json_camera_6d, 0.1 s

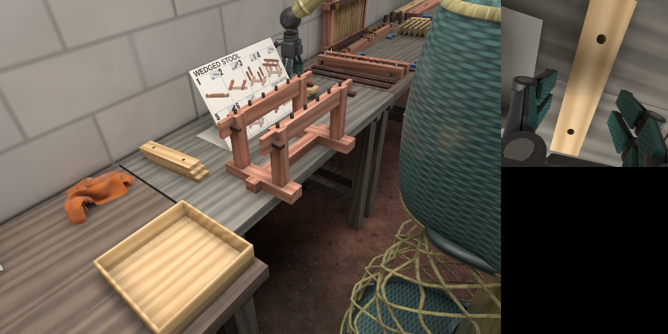R 183 -409 1473, 10 81 58, 67 -48 56, 76. Base. Camera 1438, -10 -80 -59
{"arm": {"position": [0.183, -0.409, 1.473], "rotation": [-0.736, -0.337, 0.587, 0.671, -0.485, 0.561], "gripper": 0.076}, "base": [0.000, 0.000, 0.000]}

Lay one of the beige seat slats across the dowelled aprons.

{"arm": {"position": [0.183, -0.404, 1.476], "rotation": [-0.736, -0.337, 0.588, 0.671, -0.485, 0.561], "gripper": 0.076}, "base": [0.000, 0.000, 0.000]}
